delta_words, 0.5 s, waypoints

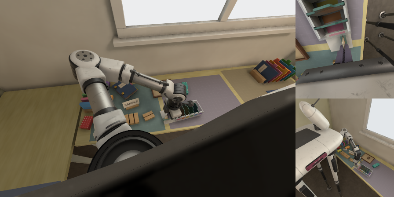R 129 588 271, 0 100 -1, 25 -1 -97, 3. Base. Head -20 56. Camera 649, 0 83 56, 100 0 0

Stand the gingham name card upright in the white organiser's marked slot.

R down 4 tipaway 0 open 1 B501500500 E503499
